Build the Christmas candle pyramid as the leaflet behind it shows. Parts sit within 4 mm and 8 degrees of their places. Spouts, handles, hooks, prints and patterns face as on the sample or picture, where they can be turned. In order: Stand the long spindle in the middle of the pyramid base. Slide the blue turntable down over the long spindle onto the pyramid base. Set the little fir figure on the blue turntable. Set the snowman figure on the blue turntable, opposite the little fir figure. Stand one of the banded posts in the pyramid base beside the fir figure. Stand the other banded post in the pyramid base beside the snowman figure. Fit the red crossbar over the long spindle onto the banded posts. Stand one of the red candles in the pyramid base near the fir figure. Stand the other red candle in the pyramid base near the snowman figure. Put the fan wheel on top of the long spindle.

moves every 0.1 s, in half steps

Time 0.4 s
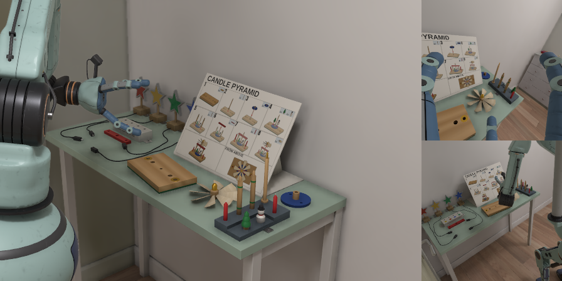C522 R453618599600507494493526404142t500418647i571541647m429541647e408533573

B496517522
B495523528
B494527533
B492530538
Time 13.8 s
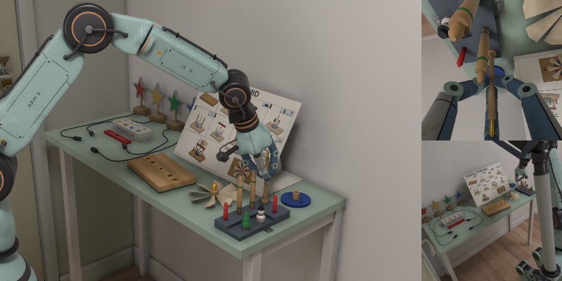C522 R534658578535592520497480598007t500488648i510506649m490506648e435563551

Rt500507496i490493493m510494493
Rt500510495i487492492m512493492
Rt500509495
R500492500
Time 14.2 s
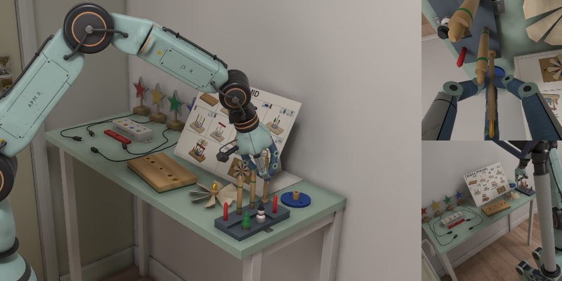C522 R534658578535592520497480598005t500489647i509506647m492505647e435563551

R500482500i489492493m511494494
R500470500
R500462500
R500466500
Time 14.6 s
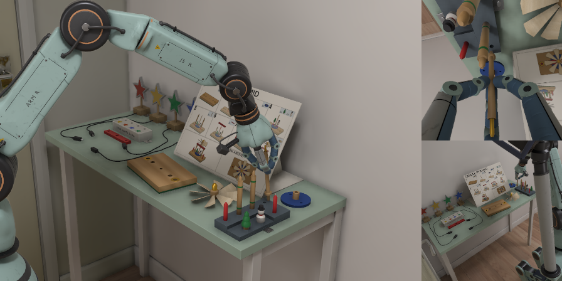C522 R534653578535592520497480598005t500489647i509506647m492504647e433561551

R500476500
hold
R500498500
hold
hold
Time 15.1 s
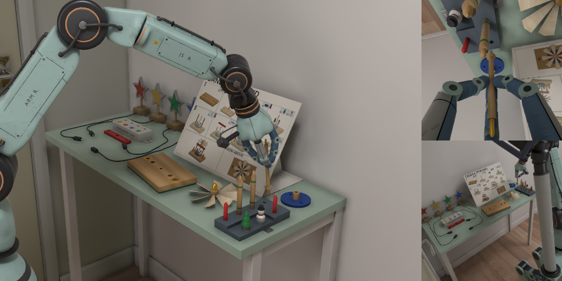C522 R534649578535592520497480598005t500489647i509505647m492504646e432560550

R493500507500498502500
R481498512
R466498522
R451496533498498502500
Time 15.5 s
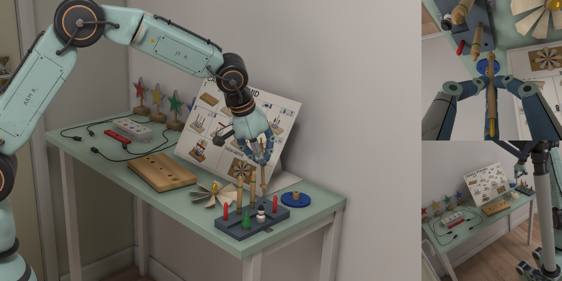C522 R530648580534592520496480598005t500489647i509505647m492504646e429559551

R434498545498496504500
R425498552500494504500
R421496554
R419496555498496504500i489491492m510495494
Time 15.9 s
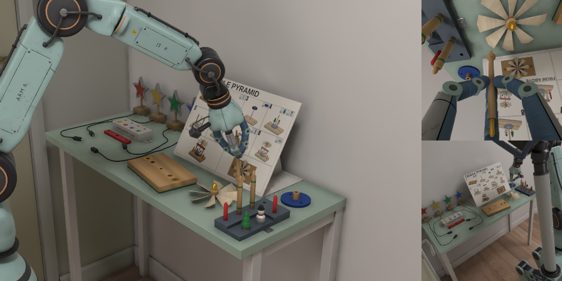C522 R514648591531593521493481598005t500489647i509505647m492504646e419554552

R421496552498494504500
R423496552498494504500
R423498550500496504500
R425498550501496506500
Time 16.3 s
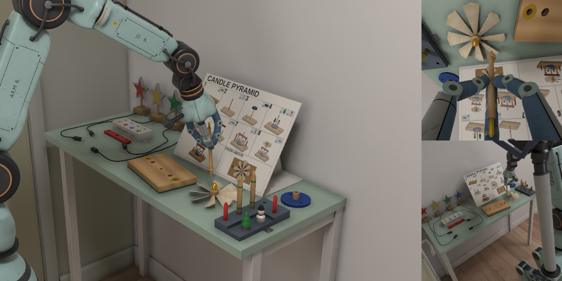C522 R497647603529594520490482598005t500488647i509505647m492504646e410550552

R429496548498496504500
R431496547498496504500
R431498547500496504500i489491493m509495495
R431498547500496504500
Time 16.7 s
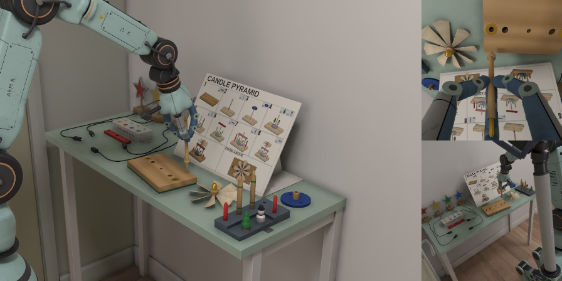C522 R483646612526594520489482598005t500488647i509505647m492504646e405548551

R431498547498496504500
R434498545498496504500
R446510538500496504500
R460520526
